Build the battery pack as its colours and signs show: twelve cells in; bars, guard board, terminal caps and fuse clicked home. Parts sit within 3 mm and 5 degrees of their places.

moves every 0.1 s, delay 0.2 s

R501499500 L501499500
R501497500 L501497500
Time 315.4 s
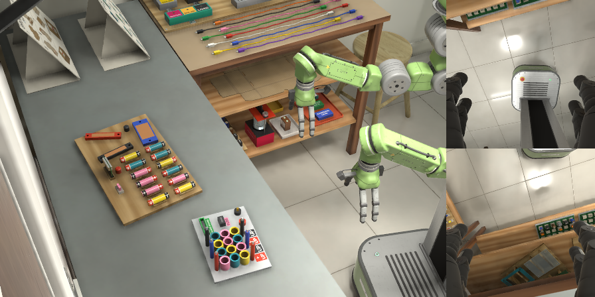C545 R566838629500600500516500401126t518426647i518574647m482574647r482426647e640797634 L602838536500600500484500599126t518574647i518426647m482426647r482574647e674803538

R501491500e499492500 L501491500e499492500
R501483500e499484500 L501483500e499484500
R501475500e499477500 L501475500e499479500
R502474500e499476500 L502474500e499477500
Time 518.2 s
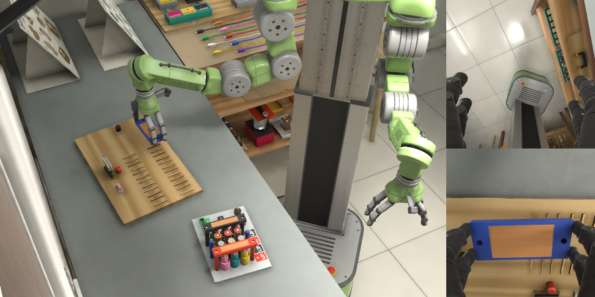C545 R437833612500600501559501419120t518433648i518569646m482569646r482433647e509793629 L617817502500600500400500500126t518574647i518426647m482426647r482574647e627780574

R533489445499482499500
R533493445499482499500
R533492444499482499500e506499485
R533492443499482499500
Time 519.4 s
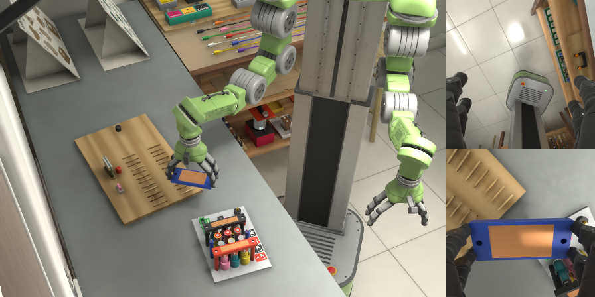C545 R478823542499600501599501484120t518433648i518569646m482569646r482433647e517783604 L617817502500600500400500500126t518574647i518426647m482426647r482574647e627780574

R532494446499482500500t500526503i500457503
R531499448499483500500m500454503e505489463
R529505451499484500500r500543502e505491464
R526511455498485500500
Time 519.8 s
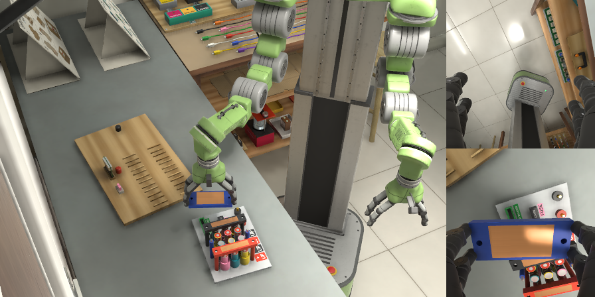C545 R491821519500600501600500510120t518433648i518569646m482569646r482433647e519778588 L618817502500600500400500500126t518574647i518426647m482426647r482574647e627780574

R524513460498487500500
R518510469498490500500
R512506480499493500500
R505502491m500453502r500544501
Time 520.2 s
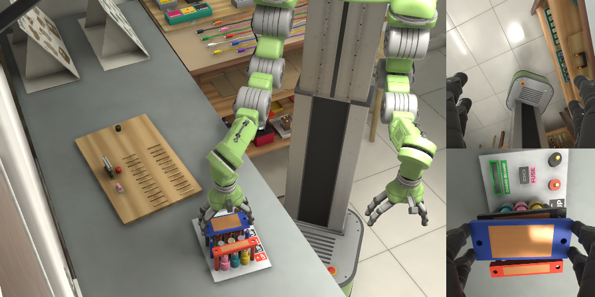C545 R501826502500600501596500528120t518433647i518569646m482569646r482433647e521777576 L618817502500600500400500500126t518574647i518426647m482426647r482574647e627780574

hold
hold
R500499502499500500500
hold
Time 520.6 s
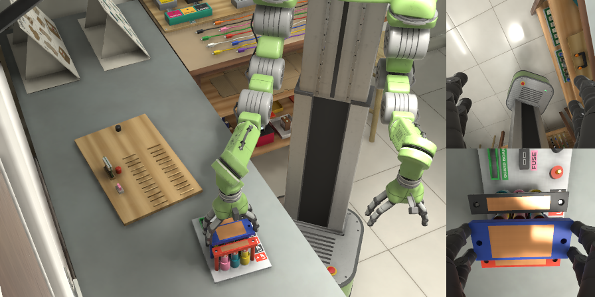C545 R502827500500600501595500531120t518433647i518569646m482569646r482433647e521776574 L618817502500600500400500500126t518574647i518426647m482426647r482574647e627780574

R500500501
R499501501
R499502502
R499503502
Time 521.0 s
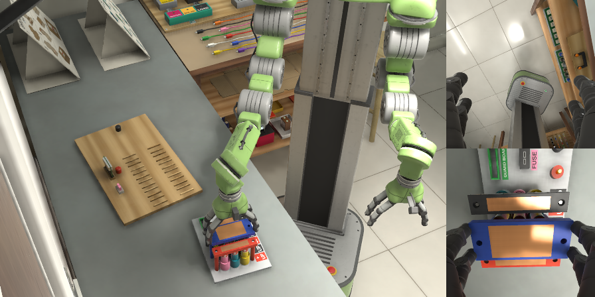C545 R502828499500600500595500531120t518433647i518569646m482569646r482433647e521776574 L618817502500600500400500500126t518574647i518426647m482426647r482574647e627780574

R499505502
R499506501
R500506501
R501505501
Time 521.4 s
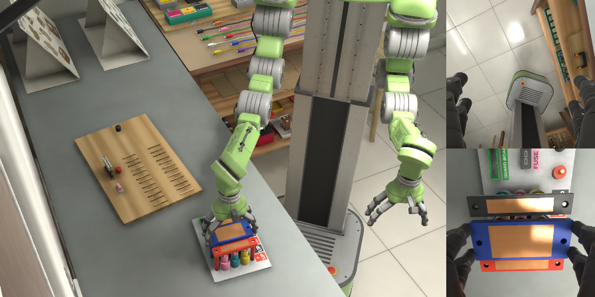C545 R502830500500600500595500531120t518433647i518569646m482569646r482433647e521778574 L618817502500600500400500500126t518574647i518426647m482426647r482574647e627780574

R501504501
hold
hold
R501505502
